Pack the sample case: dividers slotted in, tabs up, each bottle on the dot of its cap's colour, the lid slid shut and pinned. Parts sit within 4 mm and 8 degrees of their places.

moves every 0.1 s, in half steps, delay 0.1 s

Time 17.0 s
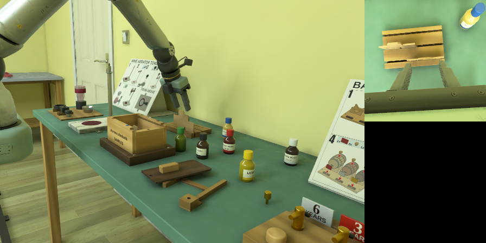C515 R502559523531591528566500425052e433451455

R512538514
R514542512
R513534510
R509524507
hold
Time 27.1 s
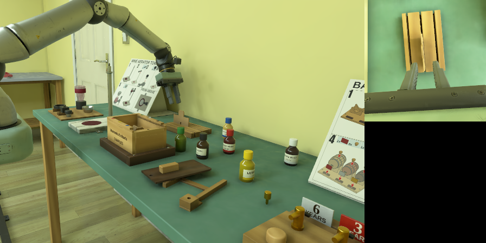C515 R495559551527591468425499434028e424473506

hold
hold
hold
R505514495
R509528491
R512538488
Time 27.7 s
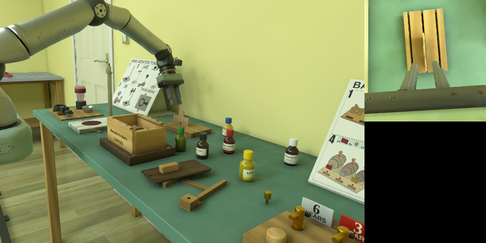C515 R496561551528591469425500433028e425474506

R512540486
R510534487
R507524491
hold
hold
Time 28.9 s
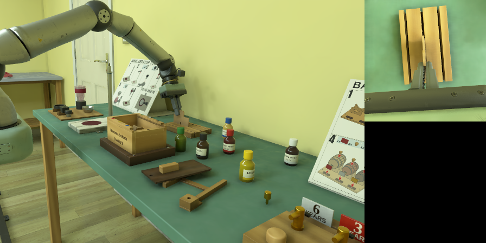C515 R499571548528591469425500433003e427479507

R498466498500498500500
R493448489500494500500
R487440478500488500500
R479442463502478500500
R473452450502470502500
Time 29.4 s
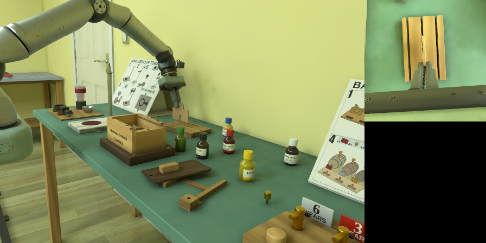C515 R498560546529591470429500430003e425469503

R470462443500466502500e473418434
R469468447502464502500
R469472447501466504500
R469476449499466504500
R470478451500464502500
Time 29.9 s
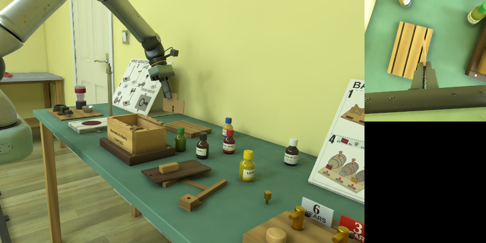C515 R489550531536592482455500411003e416448486

R472480452502464502500
R470482451501466504500
R470484451499466504500
R470484451499466504500
R470484451499466504500
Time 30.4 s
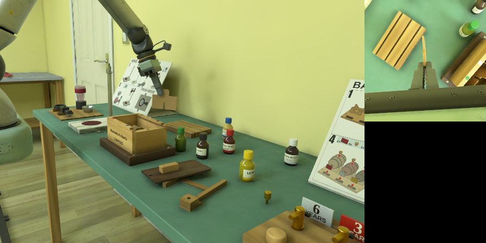C515 R481545517537593495488500401003e407435470

R470486451499466504500
R468486451499464504500
R469488449502464502500
R467488447500466502500
R465490445499466504500
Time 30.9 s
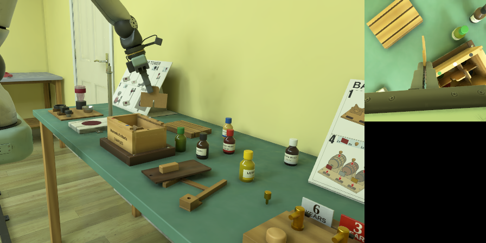C515 R472541503535594508522500402003e397428456

R464492442499464504500
R464496440498464502500
R462500440498466502500
R467506447499472504500
R472512456500478502500
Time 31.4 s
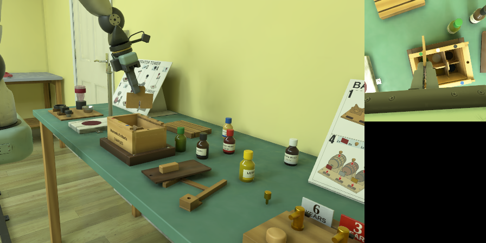C515 R462539487529594517552500414003e384424447

R484516471498488502500
R490518484
R497512494500498500500
hold
R500500500
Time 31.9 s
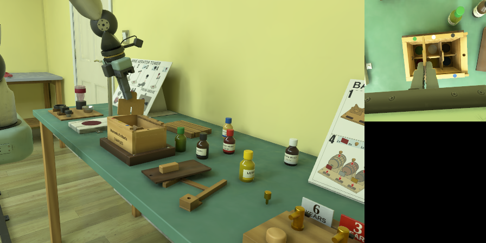C515 R458543480525595519560500420003e382424446

hold
hold
R500506500
R502514500
R504518503
R504518503
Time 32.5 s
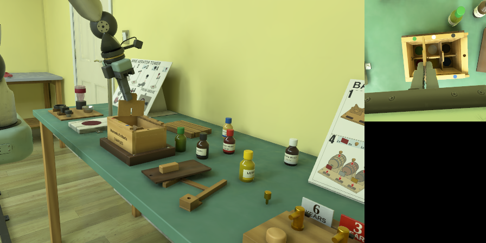C515 R458544480526595520561500420003e384424445

R502520500502500498500
R496526497505500495500
R494536497507500491500
R494544497508500489500
R496544497507500491500
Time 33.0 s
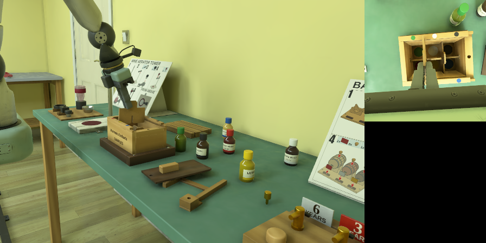C515 R458551480529593523561500420003e390426443

R498538498
R500536498
R500536500
R500536500
R500538500
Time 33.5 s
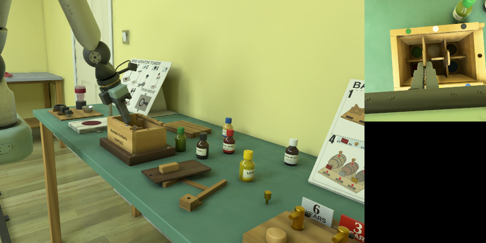C515 R457563479533591526561501421003e403430439

R500532500
R498524500
R498512500
R500504500
hold
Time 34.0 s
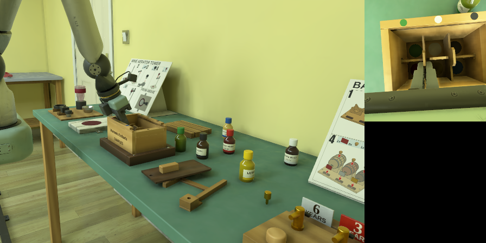C515 R457570480533591526561500421003e411434440

hold
R500500500500500500511
hold
hold
hold
hold
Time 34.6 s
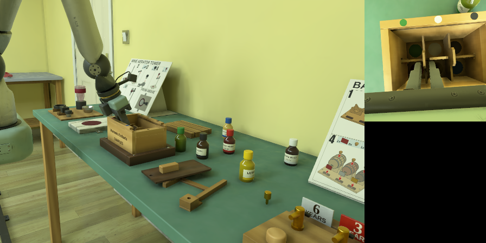C515 R457570480533591526561500420014e411434440

hold
R500482500
R500462500
R500444500
R504434499
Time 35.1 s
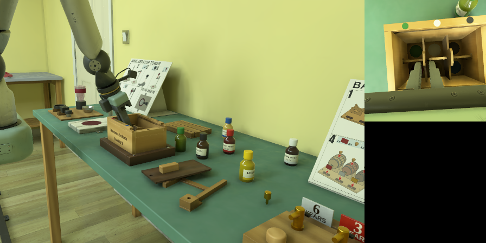C515 R457566480533591526561500421014e406432440

R516436498500502500500
R535446499
R565460497500504502500
R592472493500506502536
R604484494498506502500
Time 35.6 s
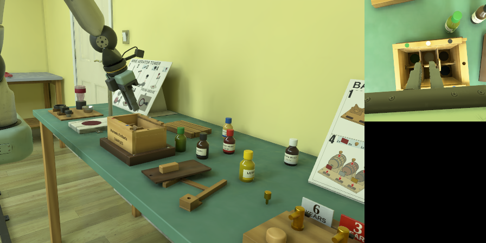C515 R465550479533591525559501419014e394427440

R606492493498508500500
R608496495498508500500
R608500493500510502500e571536500
R608504495500510502500e571540500
R606508495498508500500
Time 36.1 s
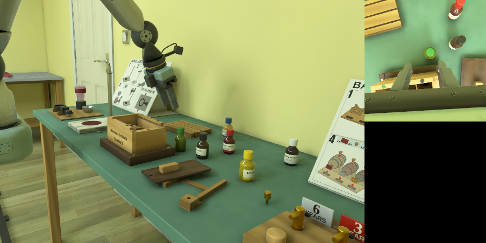C515 R495548477533592521553501415050e412434441

R605512497498508500500
R605514497500510500500
R604520496500508500500
R597526497500506500500
R581530499498506500500
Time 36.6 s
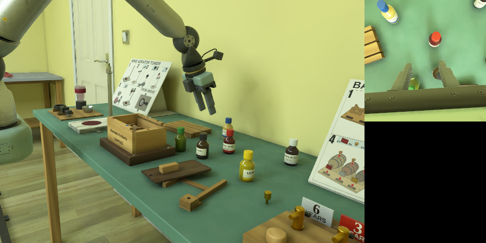C515 R525551476533593518546501411050e432449443

R560528502
R538524505500502498500
R520520501
R508510501
hold
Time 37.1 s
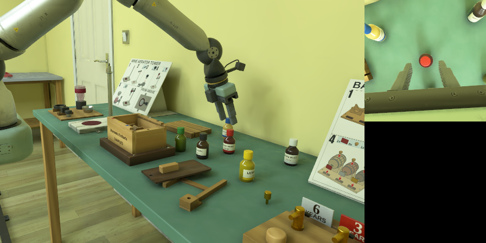C515 R539559476534593516543500410050e443461446

hold
hold
R504510503
R507520505
R509526505
R510528503
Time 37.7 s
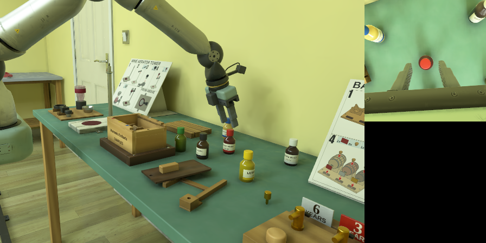C515 R540561477534593516543500410050e444463447

R510522503
R506516503
hold
hold
R502500500500500500460
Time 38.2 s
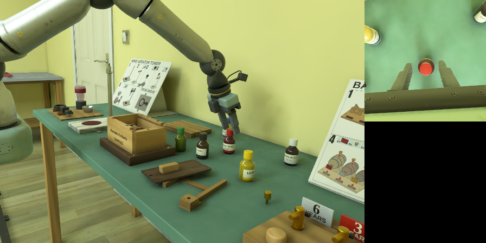C515 R542566478534593516543500410050e447467448

R502500500500500500460
R500500500500500500460
hold
hold
hold
R498482500
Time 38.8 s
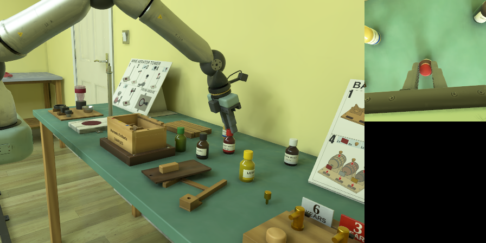C515 R542566478534593516543500410022e447467448

R494462499
R478442501500498500500
R455434504500496500500
R435432505500496500500
R420438507500494500500
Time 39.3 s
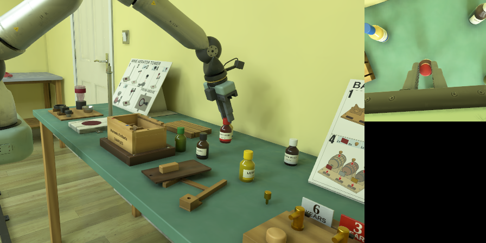C515 R537555478534592517544500410022e440458447

R410448506500494502500
R404456505500494502500
R402462506500492502500
R402466508500492502500
R400472506500492500500
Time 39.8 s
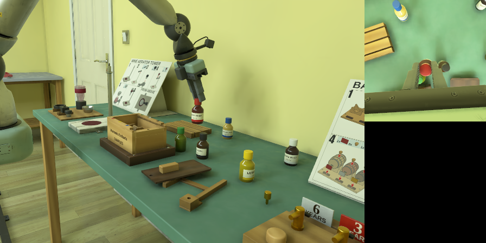C515 R512541479533593518549500413022e420439445

R398476506500492500500
R398478506500492502500
R398482508500492502500
R396486508500494502500
R396490508500494502500
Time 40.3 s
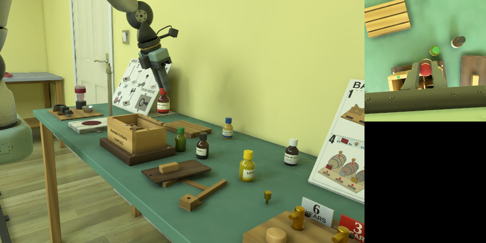C515 R487535481532593520555500416022e396428444

R398496508500492500500
R404502507502494500500
R421510505502496502500
R441516504500496502500
R463518503
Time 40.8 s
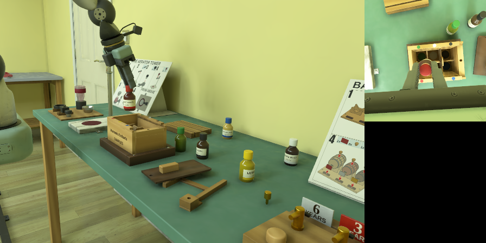C515 R458534483531592523560500420022e373423448

R482516501
R494512501
hold
hold
hold
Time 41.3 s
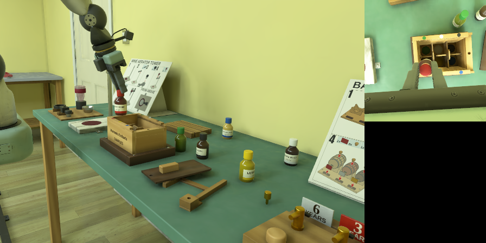C515 R452538484530593523560500420022e371423449

R502508500
R502520500
R500536500
R500548500
R500558500
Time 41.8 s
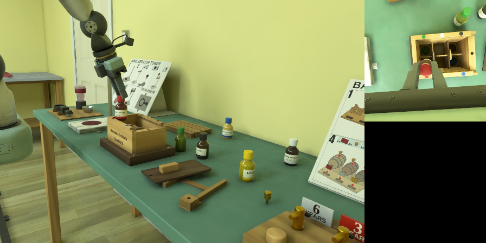C515 R453544484530593523560500420022e376423448

R500564500
R498564500
R500558500
R500544500
R498532500
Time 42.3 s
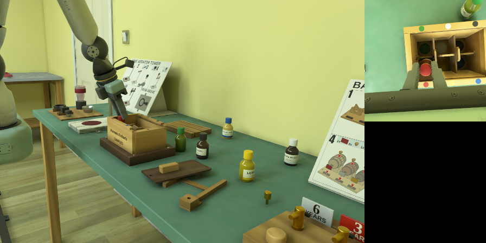C515 R453560484530593523560500420022e395427447

R498520500
R500510500
R500504500
hold
hold
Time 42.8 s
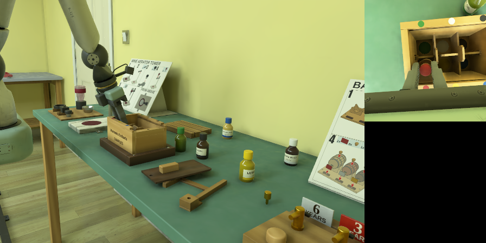C515 R453565484530593523560500420022e402429447

hold
hold
hold
R500500500500502500510
R500500500500502500505
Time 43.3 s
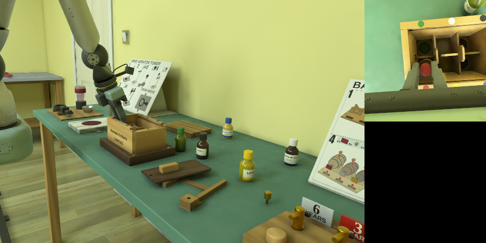C515 R453565484530593523560500420022e402429447

hold
hold
hold
hold
R500482500
R502464500
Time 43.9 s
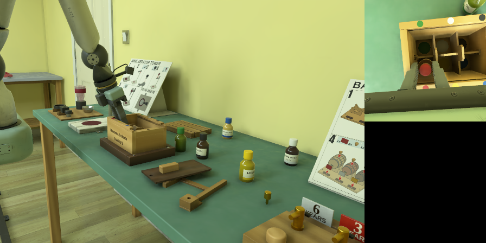C515 R453565484530593523560500420027e401429447

R504452501
R512448504
R537452513e480494495
R565464523502500500523e516504498
R587478528502500498500
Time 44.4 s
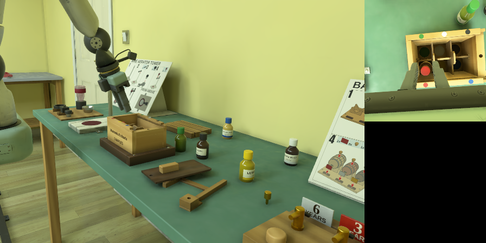C515 R456552485530593523560500420027e391426447

R594484533
R598490534
R600496534503500496500
R598498534
R599500532503500496500
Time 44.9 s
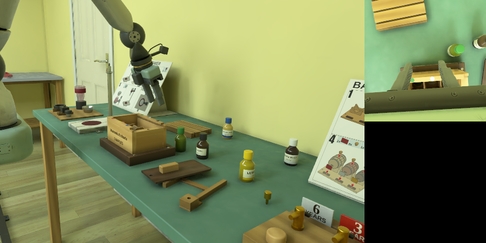C515 R482548494531592524560501420050e406432450

R598504536
R598506534503500496500
R598508536
R596510534501500496500
R596514536501500494500
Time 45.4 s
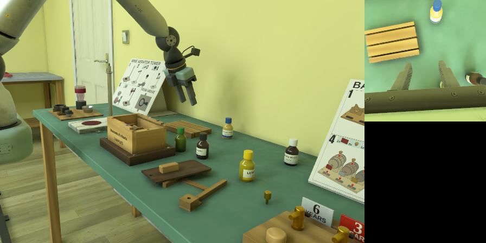C515 R510549503533591526560501420050e425444456

R596516536503500496500
R592520533503500496500
R586524532503500496500
R571526528
R554526522
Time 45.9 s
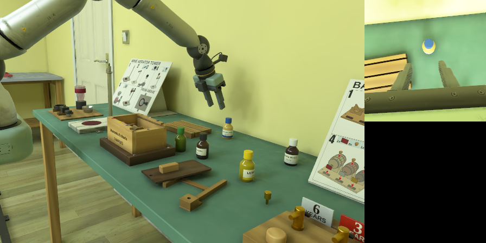C515 R536554513535590527560500420050e441462463

R532520517
R517518510
R508510503
hold
hold
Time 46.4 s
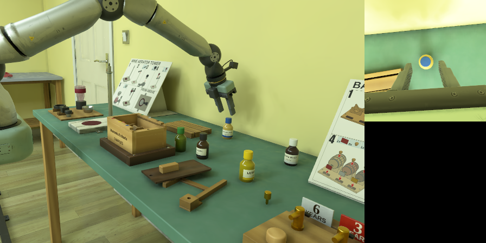C515 R544560517536589527560500420050e447473466

hold
R504510503
R507518507
R511526510
R513526510
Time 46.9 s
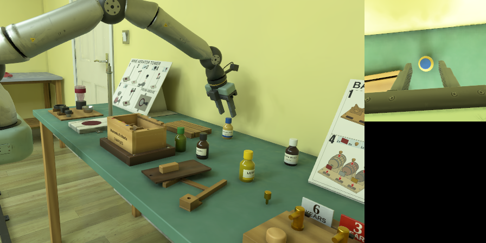C515 R546562518536589527560500420050e448475467

R509524507
R505514505
R502506500
hold
hold
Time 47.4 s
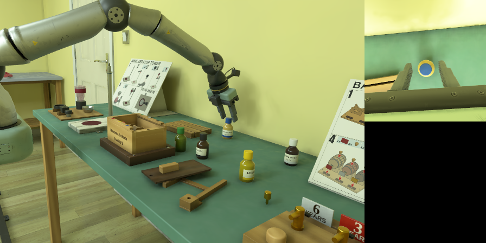C515 R547567519536589527560500420050e450480469

R500500500500500498460
R500500500500500498460
R500500500500500500460
R502500500500500500478
hold
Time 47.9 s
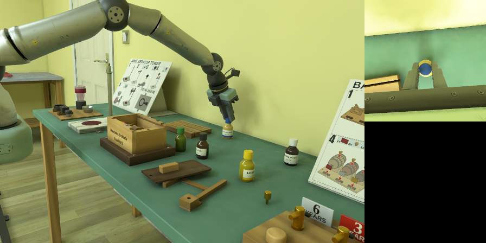C515 R547567519536589527560500420022e450480468

hold
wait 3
R496482497
R491464495
R471448480
R448440465
